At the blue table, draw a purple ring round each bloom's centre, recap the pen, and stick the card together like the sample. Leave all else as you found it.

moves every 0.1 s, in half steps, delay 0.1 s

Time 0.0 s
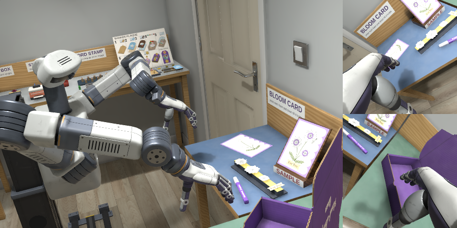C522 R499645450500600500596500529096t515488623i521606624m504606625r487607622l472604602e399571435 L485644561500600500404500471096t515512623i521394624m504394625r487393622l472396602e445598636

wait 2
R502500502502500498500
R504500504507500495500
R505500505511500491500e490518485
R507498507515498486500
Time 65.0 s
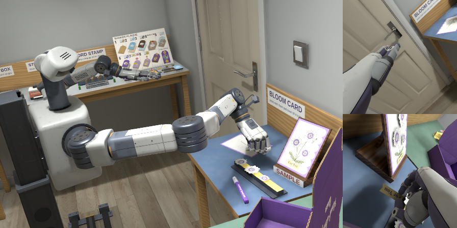C522 R555674553501600498556498417003t518533607i519558608m507544566r490541558l478540553e495623505 L442641679534594501406534498029t555396574i527357597m504347602r483355597l460377585e326629694

hold
hold
hold
R500500504
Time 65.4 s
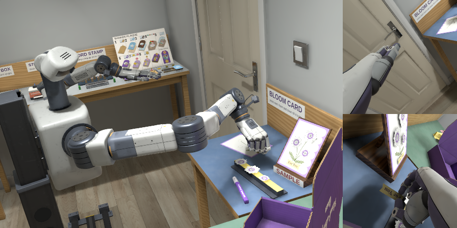C522 R555674553501600499556498417003t518533607i519558608m507544566r490541558l478540553e495623505 L442641678534594501406534498029t555396574i527357597m504347602r483355597l460377585e326629694

R503500524
R504502550500498500500
R505502576
R507502594500496500500
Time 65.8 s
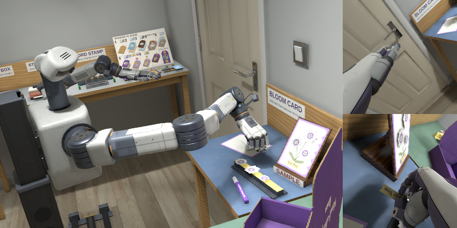C522 R555674559501600499557498418003t518533607i519558608m507544566r490541558l478540553e495623514 L442641678534594501406534498029t555396574i527357597m504347602r483355597l460377585e326629694

R508502600
R507508592500496498500
R506528566
R504546538e491520543
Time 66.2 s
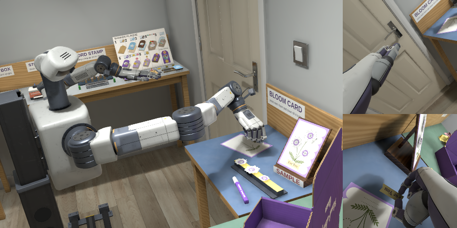C522 R557676579501600498559498419003t518533607i519558608m507544566r490541558l478540553e494626533 L442641679534594501406534498029t555396574i527357597m504347602r483355597l460377585e326629694

R504548516e494518519
R500534504
R500518500
hold
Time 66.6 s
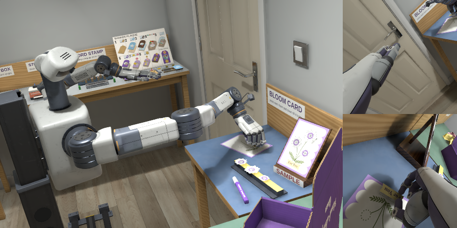C522 R557684582501600498559498419003t518533607i519558608m507544566r490541558l478540553e493629536 L442641679534594501406534498029t555396574i527357597m504347602r483355597l460377585e326629694

hold
hold
R500510498
R500520496
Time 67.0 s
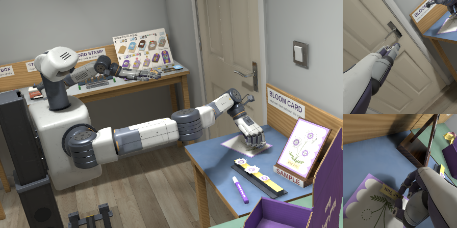C522 R557685582501600499559498419003t518533607i519558608m507544566r490541558l478540553e493630536 L442641679534594501406534498029t555396574i527357597m504347602r483355597l460377585e326629694

R500524498
R502518500
R500514500
R500510500
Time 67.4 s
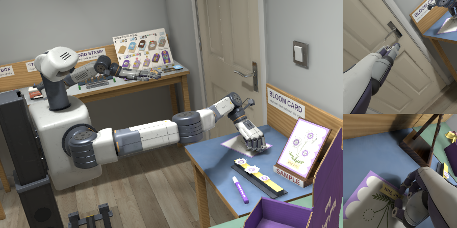C522 R557689582501600498559498419003t518533607i519558608m507544566r490541558l478540553e493632536 L442641679534594501406534498029t555396574i527357597m504347602r483355597l460377585e326629694

R500506500
hold
hold
R500508500t500501499i500498499
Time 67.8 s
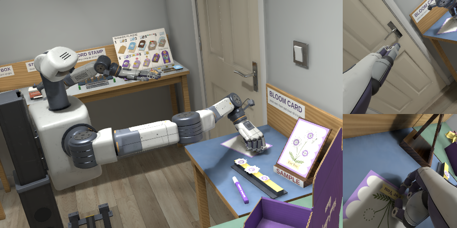C522 R557689582502600499559498419003t518533606i519558608m507544566r490541558l478540553e493632536 L442641679534594501406534498029t555396574i527357597m504347602r483355597l460377585e326629694

Rt500500501i500499500
Rt500497501i500502500
Rt500495502i500504500
R500504500t500493501i499508500m500500502r500500502l500500502
R500502500t500492502i499506500m500499505l500500503
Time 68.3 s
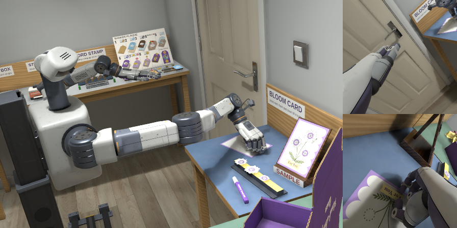C522 R557690582501600499559498419009t517529607i518563608m507544566r490541559l478540554e493632536 L442641679534594501406534498029t555396574i527357597m504347602r483355597l460377585e326629694

R500494500t500495500m500500506l500500503
R500488504502500502500t500497500m500500505r500500502
R503484524513500509500t500501500m500500503l500500502
R503486544522498516500t500503500m500500502r500500502
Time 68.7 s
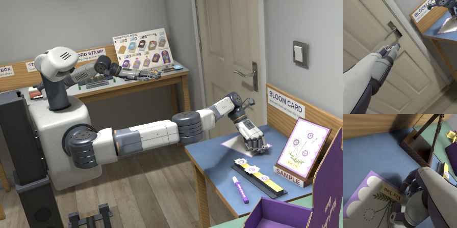C522 R558688584499600502559503419015t517525607i517566608m507544573r490541562l478540557e493631537 L442641679534594501406534498029t555396574i527357597m504347602r483355597l460377585e326629694

R504494536518500514500i500499500r500500502
R502504516507500505500r500500502l501500501
R500514502r500500502
R500520498r500500502
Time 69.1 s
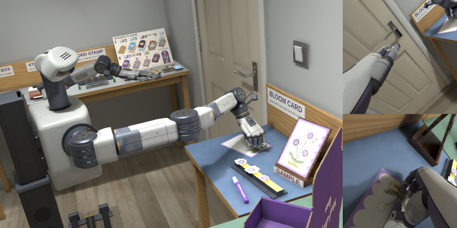C522 R558688589493599510559512420012t518528607i518565608m507544574r490541564l478540558e492632541 L442641679534594501406534498029t555396574i527357597m504347602r483355597l460377585e326629694

R500520498l500499501
R500520502r500499501
R500520502i499503502r500499501
R498516502
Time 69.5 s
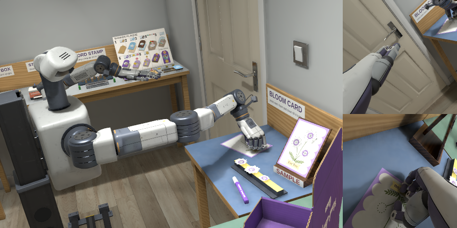C522 R558689589494599510559511420011t517528607i518563605m507544574r490540566l478539559e492633541 L442640678534594501406534498029t555396574i527357597m504347602r483355597l460377585e326629694

R498502502i499504504l501500500
R498486502
R500464502i499504504
R500444500i500501501e500462502
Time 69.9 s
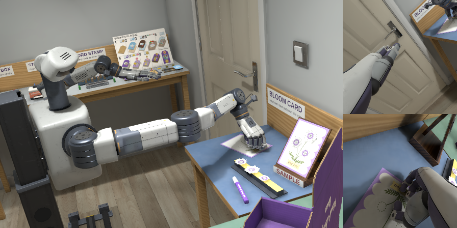C522 R558686589493599510559512420013t517528607i517567609m507544574r490540566l479539559e492631541 L442641679534594501406534498029t555396574i527357597m504347602r483355597l460377585e326629694

R498426500i500499499e498458500
R500426500e496462502
R500452500
R500482500i500499499
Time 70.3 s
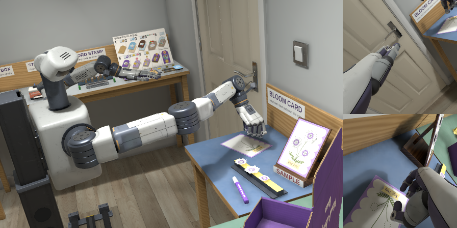C522 R558672589493599510559512420012t518528607i517566608m507544574r490540566l479539559e491624541 L442641679534594501406534498029t555396574i527357597m504347602r483355597l460377585e326629694

hold
hold
hold
Rt500498504i499504506
Rt500488513i497516515
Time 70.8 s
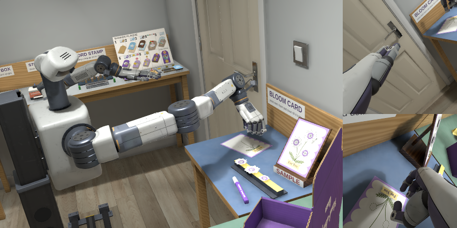C522 R558672589493599510559512420013t518527608i517567609m507544574r490540566l479539559e491624541 L442641679534594501406534498029t555396574i527357597m504347602r483355597l460377585e326629694

Rt501475517i497530516
Rt499468512i500533508
Rt499473503
Rt497485498
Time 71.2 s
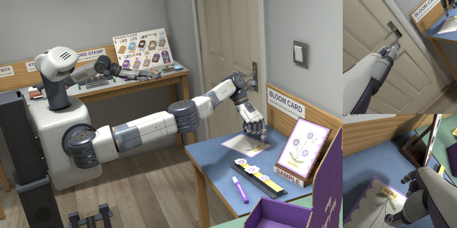C522 R558672589493599510559512420065t517494625i515604624m507544574r490540566l479539559e491624541 L442641679534594501406534498029t555396574i527357597m504347602r483355597l460377585e326629694

hold
hold
Rt500499500
hold
R497498490500494498500t500516502i499490502
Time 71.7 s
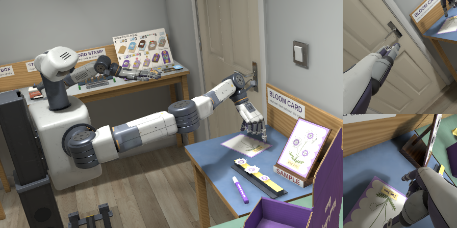C522 R558672589493599510559512420072t515488623i516605624m507544574r490540566l479539559e491624541 L442641679534594501406534498029t555396574i527357597m504347602r483355597l460377585e326629694

R486496469497484492500t500514502i499489502
R476494446495472489500t500513500i500487500
R466492431494464485500t500509499i500490499
R461490424494460483500t500510500i500490500
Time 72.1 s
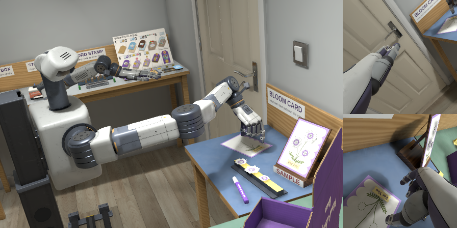C522 R554671579500600506573504432047t515505624i515589625m507544574r490540566l479539559e495622521 L442641679534594500406534498029t555396574i527357597m504347602r483355597l460377585e326629694

R456490417494454481500t500514500i500487500e491484350
R454492413494450481500t500512500i500487500
R461494404492448481500t500510500i500488500
R472496401492450481500t500508500i500488500
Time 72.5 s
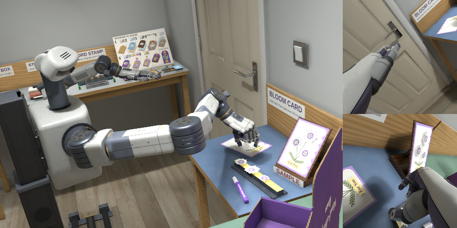C522 R545669560514599503591489461025t515519625i515574625m507544574r490540566l479539559e491620489 L442641679534594500406534498029t555396574i527357597m504347602r483355597l460377585e326629694

R488500399492450479500t500508500i500493500
R500502397493450479500t500505500i500495500
R508504394494452481500t500504500i500497500
R510504394494452481500t500501499
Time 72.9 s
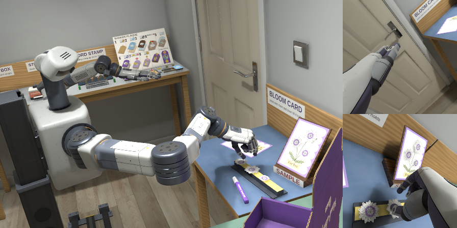C522 R545669539527596505596473497013t515527625i515566626m507544574r490540566l479539559e475626460 L442641679534594500406534498029t555396574i527357597m504347602r483355597l460377585e326629694

R509512406494456481500t500507498i501492498m500500499r500500499l500500499
R507518419494464483500t500503499i500497499m499500500r501500500l500500501
R504524451497478490500t501508499i501493498m500500499r500500498l500500499
R502524482t501511497i502490497m500500497r500500497l501500497
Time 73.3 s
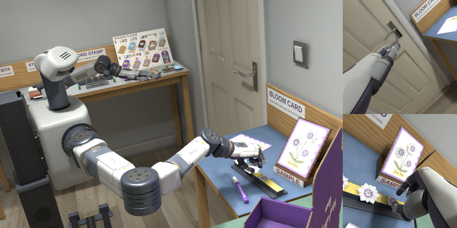C522 R547672522536593509590463522005t516532623i516560624m506544573r490540565l479539559e458631445 L442640678534594501406534498029t555396574i527357597m504347602r483355597l460377585e326629694

R502516500500498500500t501512497i502489497l501500497
R500508502t499493502i498508502m500500502r500500502l500500502
Rm500500502r500500502l500500502
R500500500m500500502r500500502l500500502
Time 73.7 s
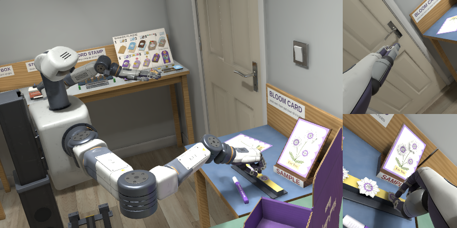C522 R547675522536593509590463523005t515533624i516561624m506544573r490540565l479539559e458631445 L442641679534594501406534498029t555396574i527357597m504347602r483355597l460377585e326629694

R502500502m500500501r500500501
R507510507
R514520513
R513526511
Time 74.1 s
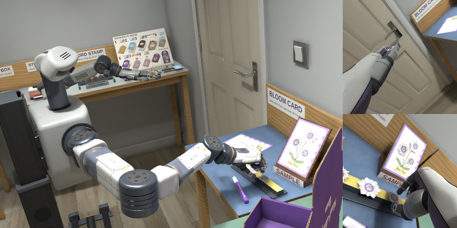C522 R548677523536593509590463523010t515529624i515564625m507544574r490540566l479539559e460631446 L442641679534594501406534498029t555396574i527357597m504347602r483355597l460377585e326629694

R509522507
R504514504
R502508502
hold
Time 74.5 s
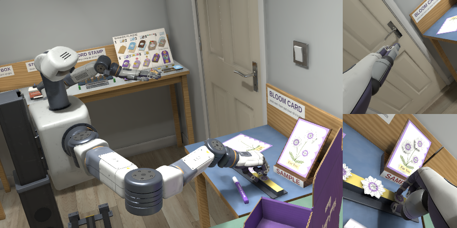C522 R550680525536593509590463523010t515529624i515564625m507544574r490540566l479539559e462631448 L442641679534594501406534498029t555396574i527357597m504347602r483355597l460377585e326629694

hold
hold
Rt500506500i500496501
hold
Rt500505500i501495500
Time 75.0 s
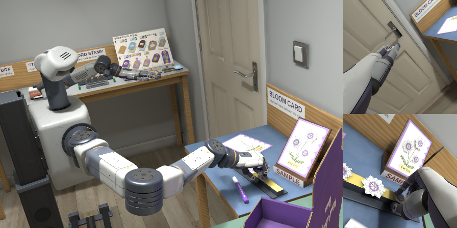C522 R550680525536593509590462523007t515532625i515563626m507544574r490540566l479539559e462631448 L442641679534594501406534498029t555396574i527357597m504347602r483355597l460377585e326629694

Rt500500499i501491499
hold
Ri501491499
Rt500501500i501492499
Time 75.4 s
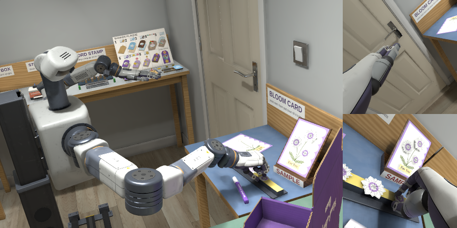C522 R550680525537593510590462523004t515532624i515559627m507544574r490540566l479539559e462631448 L442641679534594501406534498029t555396574i527357597m504347602r483355597l460377585e326629694

Rt501508498i502488496m500500499r500500499l500500499
Rt501511498i503486495m500500497r500500497l500500497
R500504498t501508498i502490496
R500504498i501494498m500500497r500500497
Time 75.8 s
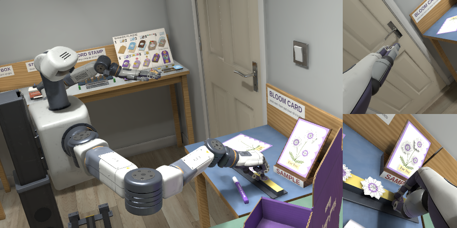C522 R550679525537592510590462523000t516539623i517552625m507544572r490540564l478539557e461631447 L442641679534594501406534498029t555396574i527357597m504347602r483355597l460377585e326629694

R502502498t500503499i501493497m500500497r500501498l500501498
Rt500505499i501492497m500500497r500501498
R500500498t500506498i501491496m500500497r500501498l501501498
Rt500507498i501491497r500501498
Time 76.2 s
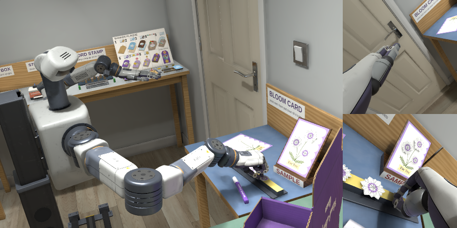C522 R550679524536593509590462523000t516539623i517551625m507544568r490541561l478540555e461631447 L442641679534594501406534498029t555396574i527357597m504347602r483355597l460377585e326629694

Rt500508497i502489496m500500498r500501498l500501498
Rt500510496i502488495m500500498r499501498
Rt501511496i503487494m500501498r499501498
Rt501513496i503486494m500501498r500501498l500500499
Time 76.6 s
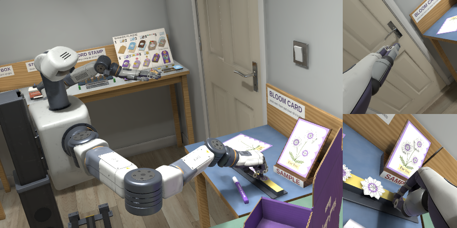C522 R550679524536593509590463523000t516539623i517550625m507544566r490542559l478541553e461631447 L442641679534594501406534498029t555396574i527357597m504347602r483355597l460377585e326629694

R500500500t501513495r500501498l500500498
hold
R504498500t502511496i496496498m500500499l500501499
R504496500r500500499
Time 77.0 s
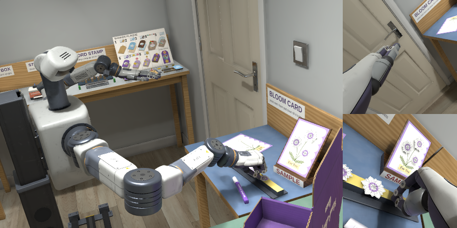C522 R549679524536593509590463523000t514542622i523542622m507545564r490543556l478541551e461631447 L442641679534594501406534498029t555396574i527357597m504347602r483355597l460377585e326629694

Rt504508497m500500499
Rt506509497i500491496
R500498500i501490495
hold
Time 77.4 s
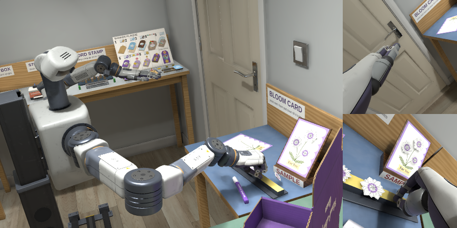C522 R550679524536593509590463523000t508543621i518544623m507545563r490543556l478542551e461631447 L442641679534594501406534498029t555396574i527357597m504347602r483355597l460377585e326629694

R500500500t508505499i501496498m500501498r500501498l500500499
Rt507497501i500505502r500501499
Rt506497501m500499501r500500501l501499501
Rt506497501m500498504r500499503l501499503
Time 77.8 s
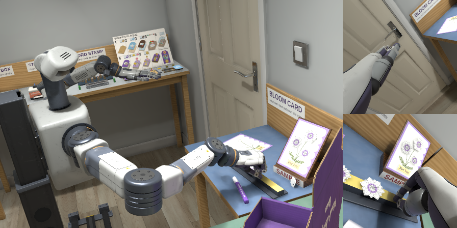C522 R550679524536593509590463523000t509541622i518546623m507546561r490544555l478542550e461631447 L442641679534594501406534498029t555396574i527357597m504347602r483355597l460377585e326629694

Rm500499505r500498504l501499503
Rt505499501l501499503
Rm500500502r500499502
Rt505499500i501503501
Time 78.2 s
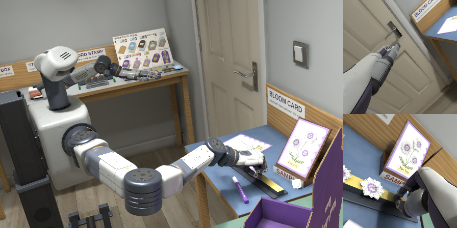C522 R550679524536593509590463523000t509540622i518546624m507544566r490542559l479540554e461631447 L442641679534594501406534498029t555396574i527357597m504347602r483355597l460377585e326629694

Rm500500501
Rt504498500m500500501
Ri500502501
Rt502495502i499504502m500499507r500499506l500499505
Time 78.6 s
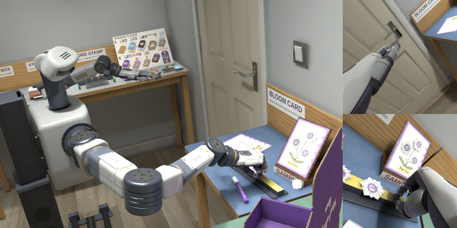C522 R550679524536593509590463523000t512539622i519549625m507544568r490541560l479540554e461631447 L442641679534594501406534498029t555396574i527357597m504347602r483355597l460377585e326629694

Rt501494502i499506502m500500506
R500482500t501491502i498514501
R502458500496496498500t501494501i498512500m500500501
R508458499485486496500t501497500i498508499
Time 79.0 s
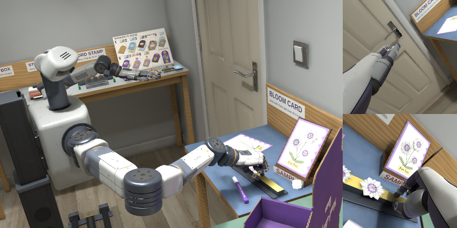C522 R550676524536593509590463523005t513531624i518559627m507544574r490540566l479539559e461631447 L442641679534594501406534498029t555396574i527357597m504347602r483355597l460377585e326629694

R516478498473472493500
R522498497465462490500
R522504497462458488500t501501500i499500500
R520506496462460488500
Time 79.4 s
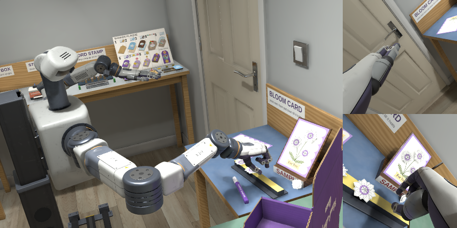C522 R553672523541591499580465549009t514530624i516564626m507543574r490540566l479539559e462630448 L442641679534594501406534498029t555396574i527357597m504347602r483355597l460377585e326629694

R520506496462460488500
R522508495462460488500
R522508495462460488500
R522508495462458488500
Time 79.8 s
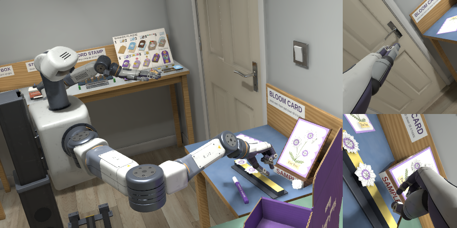C522 R558673522550586488559477577008t515530624i516564626m507543574r490540566l479539559e464629450 L442641679534594501406534498029t555396574i527357597m504347602r483355597l460377585e326629694

R520506496462458488500
R519506494462460488500
R521508493462460488500
R522510495462460488500e516488516
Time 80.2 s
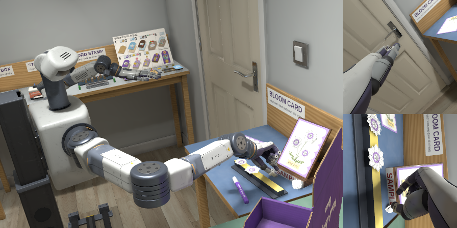C522 R563674521561577482532497595008t515530624i516564626m507543574r490540566l479539559e467628452 L442641679534594501406534498029t555396574i527357597m504347602r483355597l460377585e326629694

R521510493462460488500
R526516495469468492500
R530530495479480494500
R526532497492490497500
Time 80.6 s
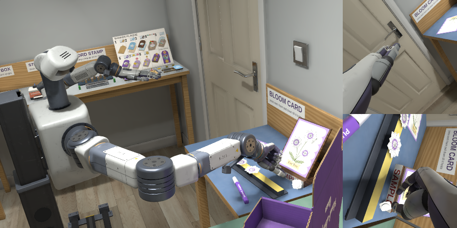C522 R568677520571568481508519598008t515530624i516564626m507543574r490540566l479539559e471627456 L442641679534594501406534498029t555396574i527357597m504347602r483355597l460377585e326629694

R520524496
R510512499
hold
hold
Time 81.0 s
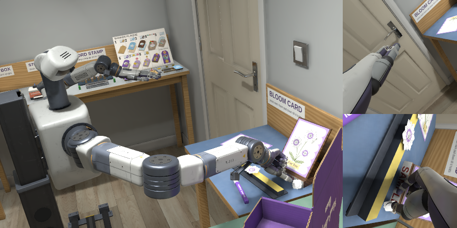C522 R572682519572567482505521598008t515530624i516564626m507543574r490540566l479539559e473628458 L442641679534594501406534498029t555396574i527357597m504347602r483355597l460377585e326629694

R505504491
R512508482
R514510480
R512508484
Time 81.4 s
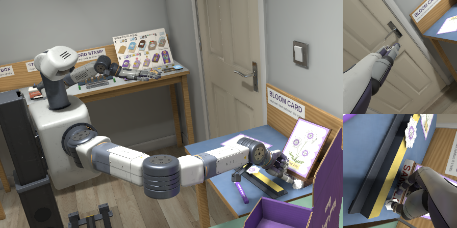C522 R573683517572567482506521598008t515530624i516564626m507543574r490540566l479539559e473629458 L442641679534594501406534498029t555396574i527357597m504347602r483355597l460377585e326629694

R511506489
R509504493
R505502495
hold
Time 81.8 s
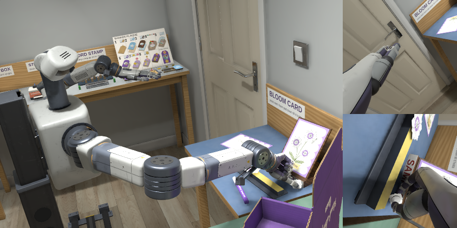C522 R575684515572567482506520598008t515530624i516564626m507543574r490540566l479539559e474629458 L442641679534594501406534498029t555396574i527357597m504347602r483355597l460377585e326629694

hold
R500502500
hold
hold
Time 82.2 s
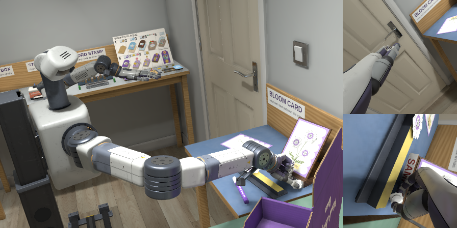C522 R576684515572567482506521598008t515530624i516564626m507543574r490540566l479539559e473629458 L442641679534594501406534498029t555396574i527357597m504347602r483355597l460377585e326629694

Rt500504500i500494500
hold
R500498500t500504500i500494499
Rt500504500i501494500
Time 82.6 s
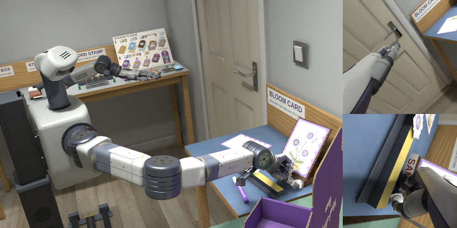C522 R576684515572567482506521598001t515534624i516558626m507543574r490540566l479539559e473629458 L442641679534594501406534498029t555396574i527357597m504347602r483355597l460377585e326629694

Ri501495500
Rt500504500i501495500
Rt500504500i500496499
Rt500501500
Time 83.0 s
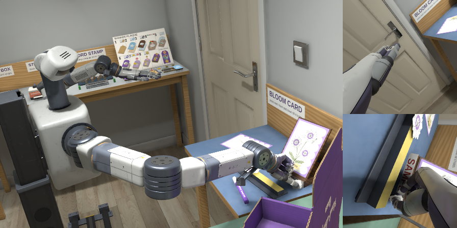C522 R576684515572567482506521598000t515537625i516553626m507543574r490540566l479539559e473629458 L442641679534594501406534498029t555396574i527357597m504347602r483355597l460377585e326629694

Rt501505498i501493497m500500498r500500498l500500499
Ri501494498m500500497r500500497l501500497
Rt501507498i501494498m500500497
Rm500500497r500500497l501500497
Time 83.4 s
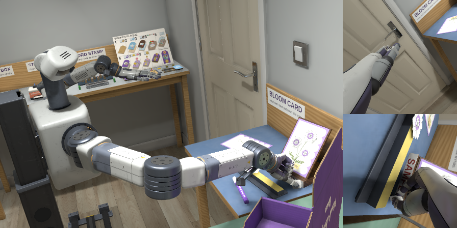C522 R576684515572567482506521598000t515538624i517552625m507543571r490540563l479539557e473629458 L442641679534594501406534498029t555396574i527357597m504347602r483355597l460377585e326629694

R498500502m500500497r500500497
R498498502t501506498m500500497l500501498
hold
R498498500m500501498r500501499l500501499
